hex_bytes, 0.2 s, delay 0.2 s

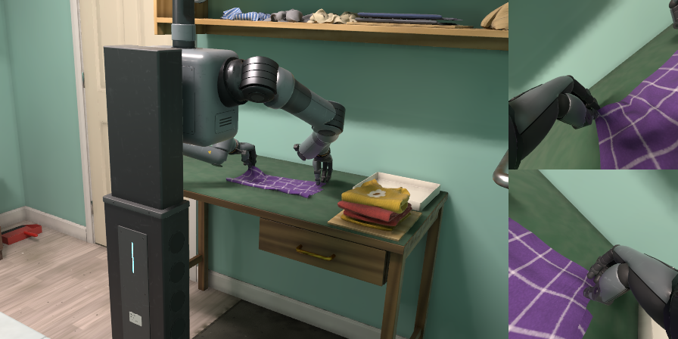R 277 614 1911, 1 100 4, 35 -4 93, 18, tips 17 28 124, 25 62 125, 6 62 125, -14 62 121. L 2 591 2014, 22 91 36, -49 42 -77, 0, tips 16 -48 120, 24 -56 124, 6 -57 124, -13 -51 121. Base. Camera 637, 1 29 96, 100 -3 0

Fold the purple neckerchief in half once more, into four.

81282E7EA8A57F9815AED800800800800800800800800800800800800800800800800800800FFF800800800800800800800800800800800800800800800
